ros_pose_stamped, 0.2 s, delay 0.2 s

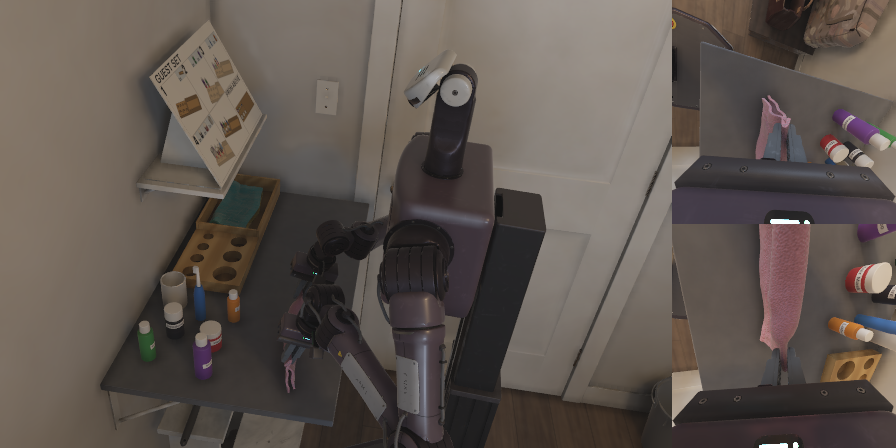R 340 -113 100, 35 -1 -94, 91 24 33, 8. L 312 100 100, 35 -3 -94, 91 25 33, 7. Base. Camera 93 1056 1160, 12 -81 -57, -98 -19 7
right_pose: {position: {x: 0.3397, y: -0.1135, z: 0.1003}, orientation: {x: 0.608, y: 0.775, z: 0.105, w: 0.141}}
right_gripper: {position: 0.0082}
left_pose: {position: {x: 0.3123, y: 0.0998, z: 0.0998}, orientation: {x: 0.604, y: 0.777, z: 0.096, w: 0.150}}
left_gripper: {position: 0.0073}
base: {forward: 0.0000, left: 0.0000, turn_left: 0.000}

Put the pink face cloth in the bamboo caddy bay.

right_pose: {position: {x: 0.3675, y: -0.1366, z: 0.1236}, orientation: {x: 0.576, y: 0.782, z: 0.144, w: 0.190}}
right_gripper: {position: 0.0071}
left_pose: {position: {x: 0.3299, y: 0.0746, z: 0.1226}, orientation: {x: 0.569, y: 0.786, z: 0.131, w: 0.202}}
left_gripper: {position: 0.0040}
base: {forward: 0.0001, left: -0.0002, turn_left: 0.000}
